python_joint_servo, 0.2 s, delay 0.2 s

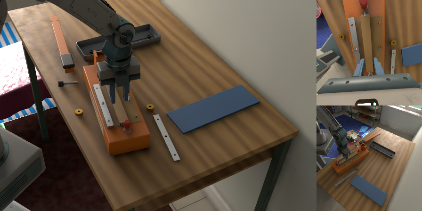R joints 58 19 30 122 -14 42 -69, 402 -224 111, 0 1 -100, 77 -64 0, 26. Torso joints 450. Base. Camera -327 -757 909, 64 36 -68, 52 -86 4
arm.servo_j([1.017, 0.327, 0.527, 2.133, -0.242, 0.736, -1.208])
arm.gripper.move(0.026)
torso.move(0.450)
base.move(0.000, 0.000, 0.000)

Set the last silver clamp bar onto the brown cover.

arm.servo_j([1.069, 0.512, 0.448, 1.892, -0.304, 0.793, -1.326])
